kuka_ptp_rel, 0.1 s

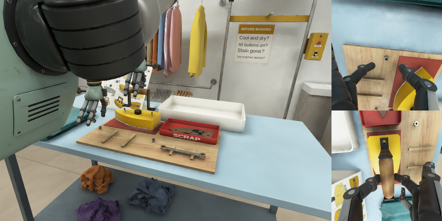R joints 112 0 -120 62 -74 35 -29, 623 -26 188, -4 0 -100, -100 1 4, 22, tips 0 -20 144, 23 84 143, 0 20 146, -23 81 144. L joints 104 27 -116 103 -67 7 -14, 516 127 75, 1 -2 -100, 100 2 0, 50, tips 0 35 145, 23 -102 129, 0 -33 146, -23 -101 130. Torso joints 707. Base. Camera -168 -405 417, 89 28 -35, 31 -95 3

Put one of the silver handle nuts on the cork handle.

R: PTP_REL {A1 -0.11, A2 -0.31, A3 -0.06, A4 -0.35, A5 0.02, A6 0.08, A7 -0.01}
R: GRIP(7.4)
L: GRIP(50.2)
